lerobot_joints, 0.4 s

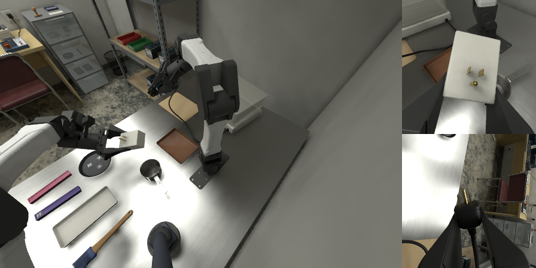R joints -29 -4 100 62 38 33, 373 -304 243, 59 58 -57, 47 32 82, 29. L joints 39 39 69 67 28 79, 292 -113 176, -53 -71 -46, -69 68 -26, 55. Camera -110 -55 637, 41 -44 -80, -74 -68 0
{"right_j1.pos": -29.1, "right_j2.pos": -4.3, "right_j3.pos": 100.0, "right_j4.pos": 62.2, "right_j5.pos": 37.6, "right_j6.pos": 32.9, "right_grip.pos": 39, "left_j1.pos": 39.5, "left_j2.pos": 39.2, "left_j3.pos": 68.6, "left_j4.pos": 66.5, "left_j5.pos": 27.7, "left_j6.pos": 79.1, "left_grip.pos": 73}

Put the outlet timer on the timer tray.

{"right_j1.pos": -25.3, "right_j2.pos": -20.4, "right_j3.pos": 114.5, "right_j4.pos": 55.2, "right_j5.pos": 27.1, "right_j6.pos": 28.6, "right_grip.pos": 33, "left_j1.pos": 41.4, "left_j2.pos": 39.2, "left_j3.pos": 64.2, "left_j4.pos": 68.5, "left_j5.pos": 26.2, "left_j6.pos": 85.4, "left_grip.pos": 60}
